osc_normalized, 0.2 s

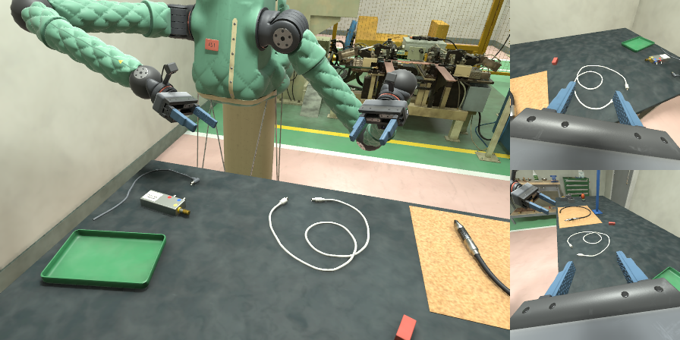R 705 228 196, 20 92 -34, 96 -12 24, 76. L 568 622 180, 87 -23 -43, -34 -92 -21, 69. Camera 1392 645 534, -80 -32 -51, -38 92 2

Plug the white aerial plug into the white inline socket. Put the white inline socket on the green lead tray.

[0.062, 0.244, -0.117, -0.104, -0.008, 0.162, -0.38, 0.067, -0.021, -0.106, 0.023, 0.096, -0.134, -0.25]
